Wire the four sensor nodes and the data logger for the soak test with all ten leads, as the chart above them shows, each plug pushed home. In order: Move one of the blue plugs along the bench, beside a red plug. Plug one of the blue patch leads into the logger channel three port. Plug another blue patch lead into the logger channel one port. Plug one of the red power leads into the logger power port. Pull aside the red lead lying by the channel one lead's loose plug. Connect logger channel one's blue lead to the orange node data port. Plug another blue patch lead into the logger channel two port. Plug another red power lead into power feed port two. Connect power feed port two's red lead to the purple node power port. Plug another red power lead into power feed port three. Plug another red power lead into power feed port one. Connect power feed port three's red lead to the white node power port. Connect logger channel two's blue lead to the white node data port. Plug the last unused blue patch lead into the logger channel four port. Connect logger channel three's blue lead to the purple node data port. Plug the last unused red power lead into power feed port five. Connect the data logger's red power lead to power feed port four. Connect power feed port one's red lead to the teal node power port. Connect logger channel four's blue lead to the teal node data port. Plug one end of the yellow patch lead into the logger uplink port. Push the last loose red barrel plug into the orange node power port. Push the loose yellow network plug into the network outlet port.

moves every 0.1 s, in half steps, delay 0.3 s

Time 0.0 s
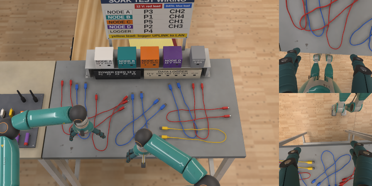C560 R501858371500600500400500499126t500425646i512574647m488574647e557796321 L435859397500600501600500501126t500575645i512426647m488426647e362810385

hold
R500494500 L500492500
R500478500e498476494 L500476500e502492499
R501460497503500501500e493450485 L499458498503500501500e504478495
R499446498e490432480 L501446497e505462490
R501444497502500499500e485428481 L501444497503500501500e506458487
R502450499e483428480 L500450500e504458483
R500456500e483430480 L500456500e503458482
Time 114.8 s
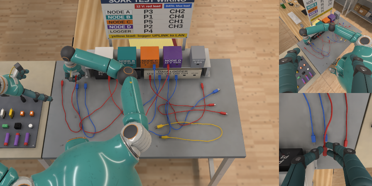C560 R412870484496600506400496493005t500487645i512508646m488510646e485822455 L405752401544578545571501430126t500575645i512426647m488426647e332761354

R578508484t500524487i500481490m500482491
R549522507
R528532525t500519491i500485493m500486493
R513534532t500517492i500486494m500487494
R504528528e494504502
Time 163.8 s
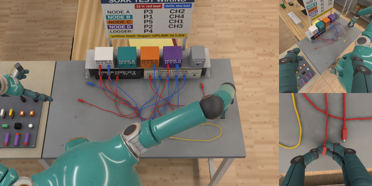C560 R599884442505600503497497600005t500486645i512509646m488507647e565778392 L405752401544578545572501430126t500575645i512426647m488426647e332761354

R452410507500454500500t500520491i500485493m500483492
R424426515498454501500t500522489i500483491m500481490
R401440523498454501500t500524487i500481490m500479489
R385448528500454500500
R381450528501454502500
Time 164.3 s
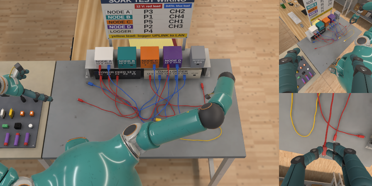C560 R591860443504600505463496593005t500486645i512509646m488507647e562769379 L405752401544578545571501430126t500575645i512426647m488426647e332761354

R378458528499454503500
R376468524498452501500
R372490519498452501500
R368508515499452503500t500522489i500483492m500481491
R368516512499454503500t500519491i500485493m500483492
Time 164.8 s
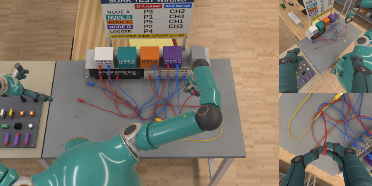C560 R559846450502600506427497568005t500486644i512509646m488507647e559764375 L405752401544578545572501430126t500575645i512426647m488426647e332761354

R371518513499456503500t500518492i500486494m500484493
R370526516499454503500t500517492i500487494m500485493
R375534522501452502500
R385550532501454502500
R399562538499456503500
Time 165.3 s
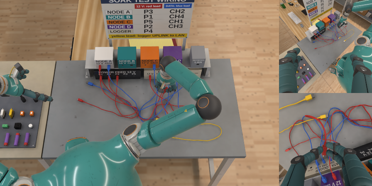C560 R523849455499600506405497530005t500486645i512509646m488508647e560768387 L405752401544578545572501430126t500575645i512426647m488426647e332761354

R415560542500464500500
R432550543500476500500
R454534536501488502500t500518491i500486493m500484492
R470522531501494502500t500517492i500487494m500485493
R479518530
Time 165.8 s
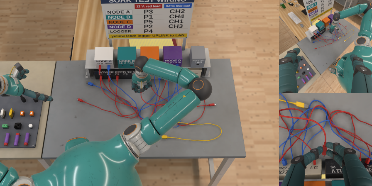C560 R495863465497600504400497491005t500486645i512509646m488508647e558787417 L405752401544578545572501430126t500575645i512426647m488426647e332761354

R481522533
R483534544
R484542553
R490540549e477528527
R496530535t500518491i500486493m500484492e483518518
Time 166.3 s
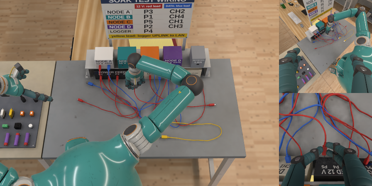C560 R488870474496600504401496487005t500486645i512509646m488508647e552799429 L405752401544578545572501430126t500575645i512426647m488426647e332761354

R499516517t500521490i500484492m500482491
Rt500517492i500487494m500485493
R501498502503500501500
hold
hold
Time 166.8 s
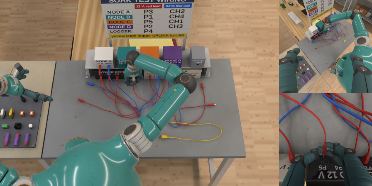C560 R486878483496600504401496487005t500486645i512509646m488508647e547807436 L405752401544578545572501430126t500575645i512426647m488426647e332761354

R502500511502498499500
R504500521502494499500
R502500522
R500500519503498501500
R499500517
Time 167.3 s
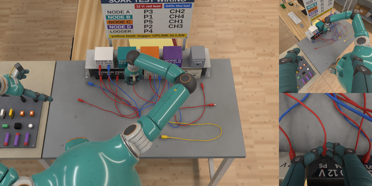C560 R487878485496600505401497486005t500486645i512509646m488508647e547807436 L405752401544578545572501430126t500575645i512426647m488426647e332761354

R500500514504500500500
R500498514507500500500
R502496518507500500500t500520491i500484493m500483492
R501498521t500522489i500482491m500481490
R501498523504500500500t500524487i500480490m500479489
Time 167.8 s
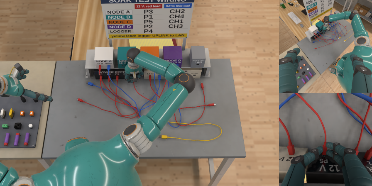C560 R487878489496600507401497484005t500486645i512509646m488508647e546808437 L405752401544578545572501430126t500575645i512426647m488426647e332761354

hold
hold
hold
R502496506t500523488i500481491
R500496500t500517492i500487494m500486493
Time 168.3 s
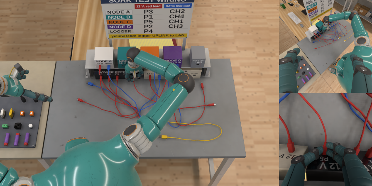C560 R487878491496600509401498483005t500487644i512509646m488508647e545809438 L405752401544578545571501430126t500575645i512426647m488426647e332761354

R500498500t500503498i500500498m500500497
R500496500t500494501i500509500m500510499
Rt500493501i500510501m500511500
R500498500t500493501i500510501m500511501
R501502497502504499500t500496501i500505501m500505501
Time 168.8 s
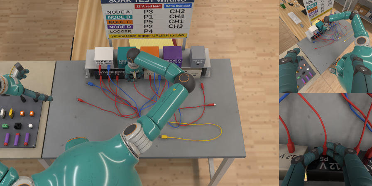C560 R487878491496599510401498483007t500486644i512511646m488510646e546808437 L405752401544578545572501430126t500575645i512426647m488426647e332761354

R502502496502510499500t500499500i500501500m500501500
R502502496501510497500
R501502497501510497500
R501502497502510499500
R502502499502508499500
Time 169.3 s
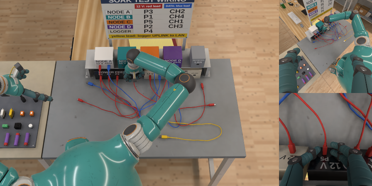C560 R487878490497599511401499488024t500479646i512520647m488520647e546808437 L405752401544578545572501430126t500575645i512426647m488426647e332761354

R502502499
R499502498500502500500
R500500500
hold
hold
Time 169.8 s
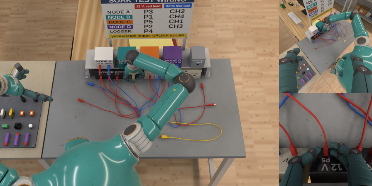C560 R487878490499599512400500494024t500479645i512520647m488520647e546808437 L405752401544578545572501430126t500575645i512426647m488426647e332761354

hold
Rt500505500i500495500m500495500
hold
Rt500505500i500495500m500495500
Rt500505500i500495500m500495500
Rt500505500i500495500m500495500
Rt500505500i500495500m500495500
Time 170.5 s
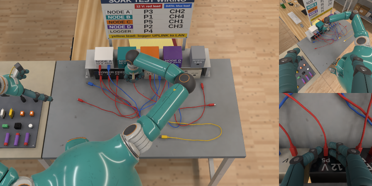C560 R487878490499599512400500494016t500483645i512516647m488516647e546808437 L405752401544578545572501430126t500575645i512426647m488426647e332761354

Rt500499500i500494500m500500499
Rt500501499i500499499m500498499
Rt500511495i500492496m500490496
Rt500521490i500486493m500483493
Rt500526486i500480490m500479490
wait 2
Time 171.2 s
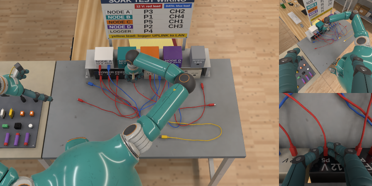C560 R487878490499599512400500494006t500488645i512510646m488512647e546808437 L405752401544578545572501430126t500575645i512426647m488426647e332761354

hold
R499500503
R500500507
R500500512
R500500514
R499500517
R498500520
hold
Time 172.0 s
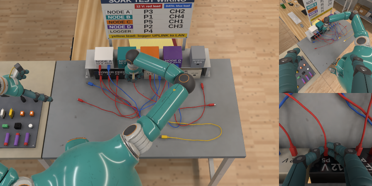C560 R488879490499599511400500494004t500489645i512510646m488512646e546809437 L405752401544578545571501430126t500575645i512426647m488426647e332761354

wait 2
R500498514t500521489i500483492m500482492
R499498510t500509495i500494496m500492496
R500498507t500495500i500506500m500504500
R499496503t500490500i500510500m500509500
R499490498t500489501i500511501m500509500
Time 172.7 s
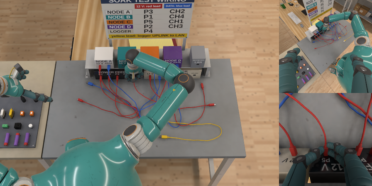C560 R487879490499599511400500494005t500489645i512510646m488512646e545809438 L405752401544578545572501430126t500575645i512426647m488426647e332761354

R500480493
R504462483t500497500i500502500m500502500
R508442476
R522418482t500501500
R541400490497500499500
